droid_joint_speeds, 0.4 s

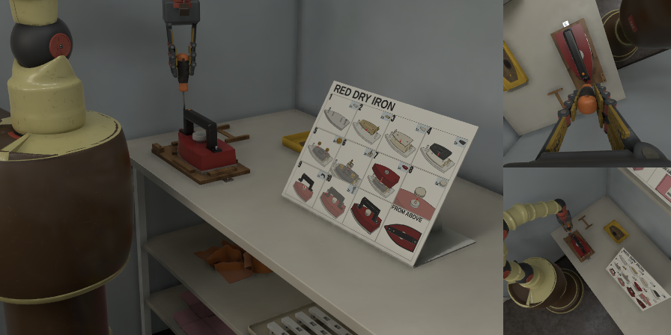R joints -11 -6 34 107 0 45 -50, 467 82 244, 0 0 -100, -87 49 0, 31. Torso joints 252. Base. Camera -667 -1412 701, 63 68 -37, 74 -68 1

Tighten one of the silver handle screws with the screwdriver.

[0.02, 0.00, 0.00, 0.00, 0.02, -0.02, -2.18, 0.84, 0.000, 0.000, 0.000, 0.000]
